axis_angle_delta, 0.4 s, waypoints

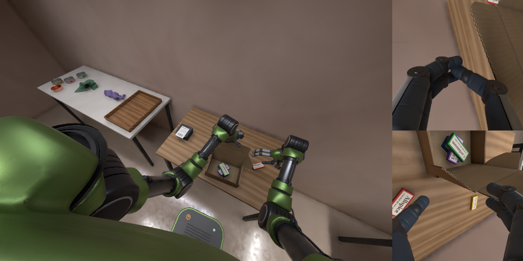R 571 -200 255, -1 62 -79, 0 79 62, 82, tips 0 -51 146, 12 48 147, -12 49 147. L 618 -44 341, 60 -51 -62, -47 40 -79, 0, tips 0 -1 142, 12 -2 145, -12 -1 145. Base. Camera 103 27 1007, 55 23 -80, 39 -92 0

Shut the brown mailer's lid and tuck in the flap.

right position: 0.0 0.0 0.0; rotation: -0.78 0.62 -0.06 0.1; gripper: 8.3; thumb: 0.0 0.0 0.0; index: 0.0 0.0 0.0; middle: 0.0 -0.1 0.0
left position: -2.5 -0.1 -2.0; rotation: 0.37 0.73 -0.58 0.1; thumb: 0.0 0.4 0.2; index: 0.0 -0.2 0.1; middle: 0.0 -0.2 0.1
